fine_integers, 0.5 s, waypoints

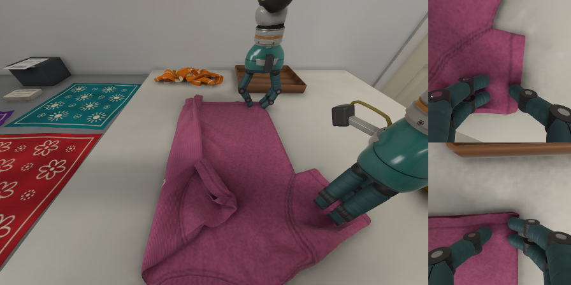R 586 -123 818, 0 -4 -100, 1 -100 4, 20, tips 0 -18 145, 12 18 146, -12 18 146. L 291 -196 818, 0 2 -100, 43 -90 -2, 23, tips 0 20 145, 12 -20 146, -12 -19 147. Base. Head 0 45. Camera 189 1 1049, 71 0 -71, 0 -100 0
58572,-12292,81826,31015,131,11,1970,0,-1845,14496,1152,1840,14646,-1152,1831,14627,29089,-19561,81810,-30430,-6886,-111,2269,0,2015,14508,1151,-1999,14647,-1152,-1929,14652,0,0,0,16,7868

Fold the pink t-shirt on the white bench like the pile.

58586,-12283,81408,30984,62,-21,0,0,-611,14057,1151,804,14333,-1152,832,14314,28989,-19375,81504,-30420,-6928,26,74,0,699,14086,1152,-908,14333,-1151,-874,14328,-31,-25,-2,16,7851
